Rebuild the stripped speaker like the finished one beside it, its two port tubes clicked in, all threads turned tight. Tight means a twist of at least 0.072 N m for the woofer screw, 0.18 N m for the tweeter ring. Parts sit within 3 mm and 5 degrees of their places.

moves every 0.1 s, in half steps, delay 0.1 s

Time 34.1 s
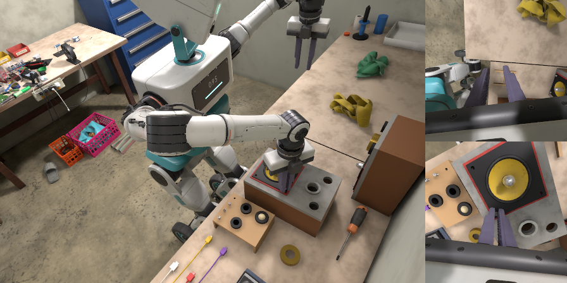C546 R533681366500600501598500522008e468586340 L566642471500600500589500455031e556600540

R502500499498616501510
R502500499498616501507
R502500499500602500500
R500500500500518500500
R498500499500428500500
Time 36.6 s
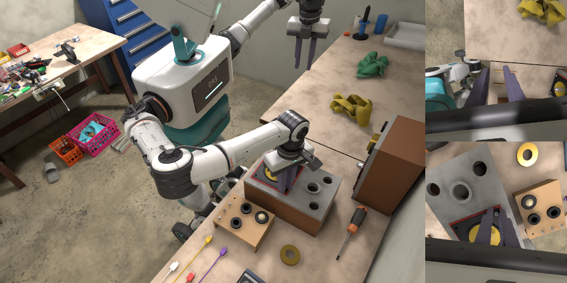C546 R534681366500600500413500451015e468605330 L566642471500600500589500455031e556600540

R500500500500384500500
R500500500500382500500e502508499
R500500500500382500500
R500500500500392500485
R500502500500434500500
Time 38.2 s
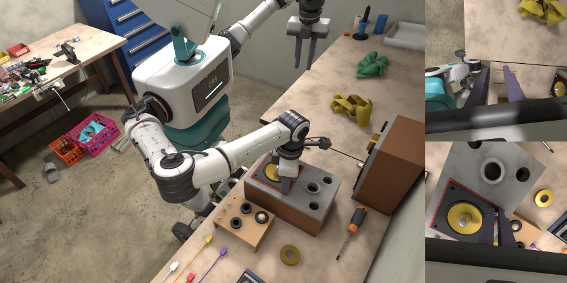C546 R534681366500600500466500406008e468608330 L566642471500600500589500455031e556600540

R501500502499616498500
R501500502500616500500
R501498502502616499500e502486506
R501498502500618500500
R501498502500618500500
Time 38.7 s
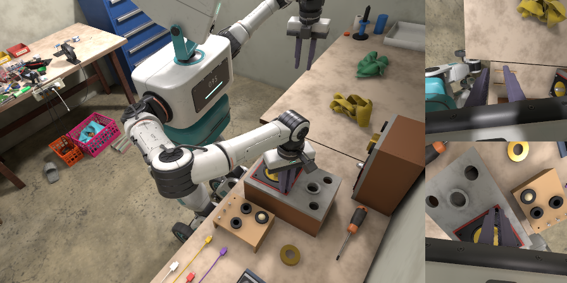C546 R533681366500600500401500489008e468604331 L566642471500600500589500455031e556600540

R502498501499616498500e498478507
R502498501499616498500
R502498501499618498500
R502498501499618498500
R502498501499616498500e498478509
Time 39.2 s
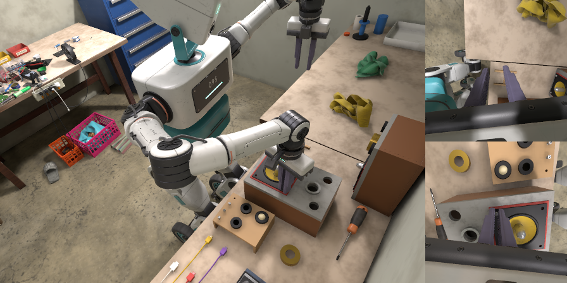C546 R533681366499600500448500585008e468600333 L566642471500600500589500455031e556601540

R502498501499616498500
R502498501499616498500
R502498501499616498500e501476512
R502498499500616500500
R502498499500618500500
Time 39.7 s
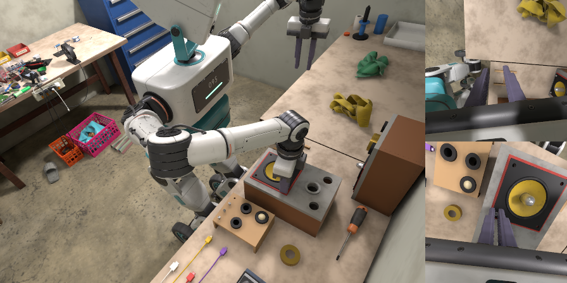C546 R533681366500600500554500584008e468594335 L566642471500600500589500455031e556601540

R502498499500618500500
R502498499498616501500e503470520
R502498499498616501500
R502498499498618501510
R502498499500618500507
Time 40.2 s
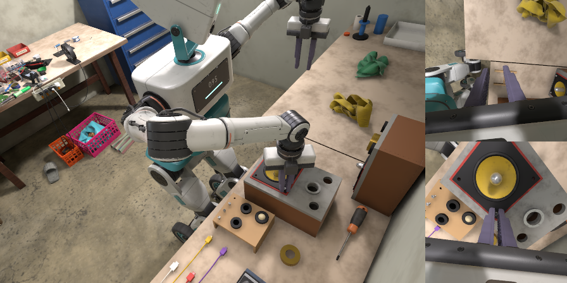C546 R533682366500600500599500488008e468587339 L566642471500600500589500455031e556600540

R502498499500600500500
R500498500500516500500
R498500501500428500500
R498502499500390500500e497522482
R499500498500384500500
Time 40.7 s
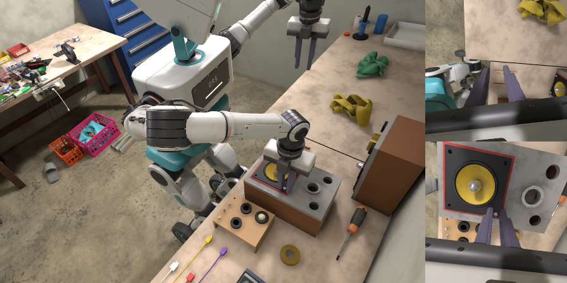C546 R534681366500600500588500452015e468585341 L566642471500600500589500455031e556600540

R500500500500384500500
R500500500500382500500
R500500500500382500500
R500500500500384500500e499520488
R500502500500384500500
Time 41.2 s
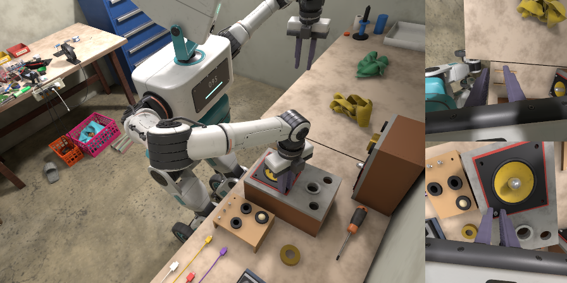C546 R534681366500600500581500559015e468593336 L566642471500600500589500455031e556600540

R500500500500384500500
R500500500500384500500
R500500500502382499500e497518490
R500502500502382499500
R500500500500384500500
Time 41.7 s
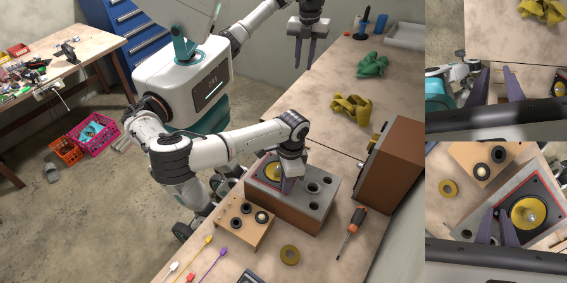C546 R534681366500600500482500598015e468598333 L566642471500600500589500455031e556600540

R500500500500384500500
R500500500500384500500e498514494
R500500500500384500500
R501500502500382500500
R500500500500382500500e499510496
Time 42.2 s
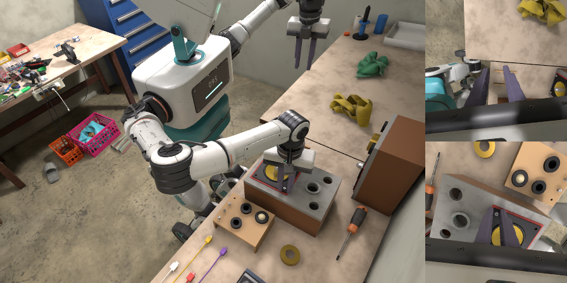C546 R534681366500600500404500527015e468603331 L566642471500600500589500455031e556601540

R500500500500384500500
R500500500500384500500
R500502500500384500500
R500500500500384500500e501510498
R500500500500384500500
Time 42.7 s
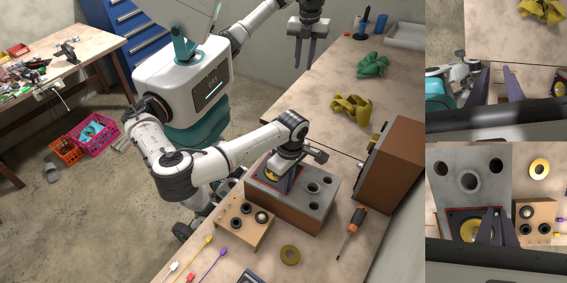C546 R534681366500600500434500425015e468608330 L566642471500600500589500455031e556600540

R500500500500382500500
R500500500498390501485
R500500500498434501500
R498500501500478500500
R500500500
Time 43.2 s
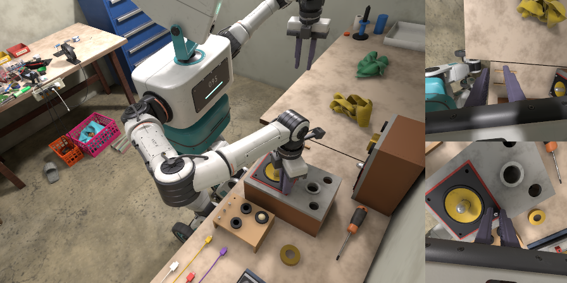C546 R534681366500600500524500403015e468611329 L566642471500600500589500455031e556600540

hold
hold
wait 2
R500500500500550500500e501488504
R500500500500600500500
R500500500500614500500
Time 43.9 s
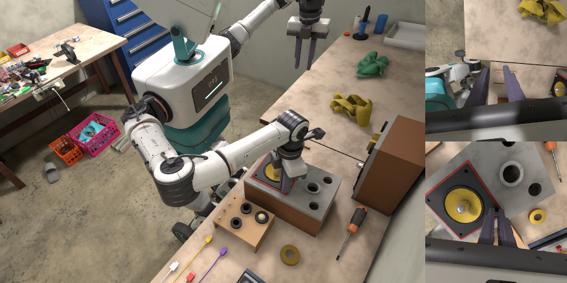C546 R533681366500600500510500400008e468610329 L566642471500600500589500455031e556600540

R500500500500616500500e501486504
R500500500500618500500
R500500500500616500500
R501500502500616500500e502484506
R501500502500618500500
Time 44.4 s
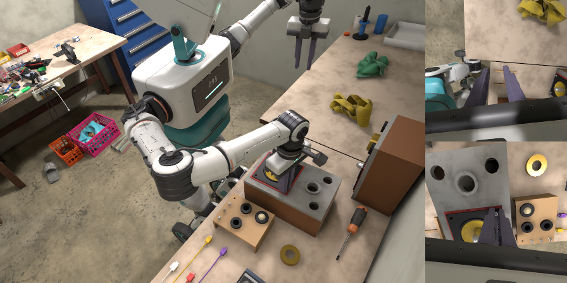C546 R533681366500600500415500447008e468606330 L566642471500600500589500455031e556600540

R502500501500618500500
R502500501500616500500
R502500501500616500500e500480506
R502500501499616498500
R502500501499616498500
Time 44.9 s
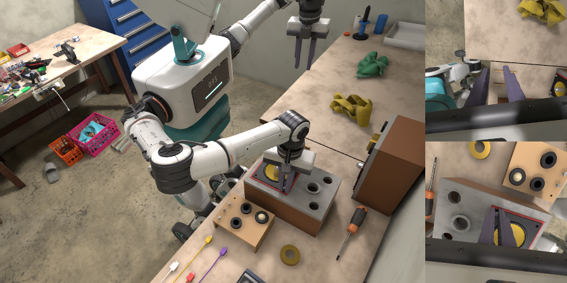C546 R533681366499600500416499554008e468602332 L566642471500600500589500455031e556600540

R502500501499616498500
R502500501500618500500e498478509
R502500501500618500500
R502500501499616498500
R502500499499616498500
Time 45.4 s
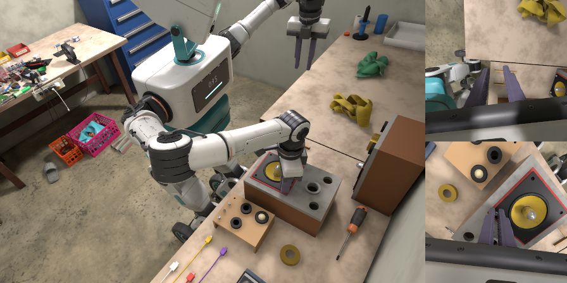C546 R533681366499600500512500599008e468597334 L566642471500600500589500455031e556601540

R502500499499616498500e499474513
R502500499500616500500
R502498499500618500500
R502498499500618500500
R502498499498616501500e504470522
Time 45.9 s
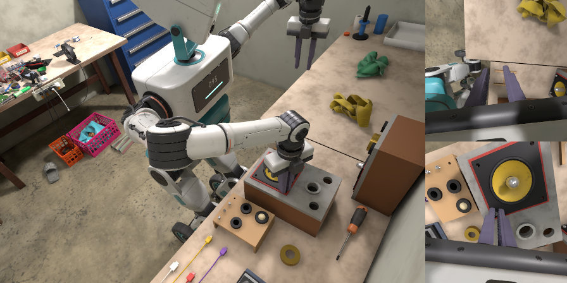C546 R533681366500600501595500532008e468591337 L566642471500600500589500455031e556600540

R502498499498616501510
R502498499498616501507
R502498499500600500500
R500500500500518500500
R498502501500430500500
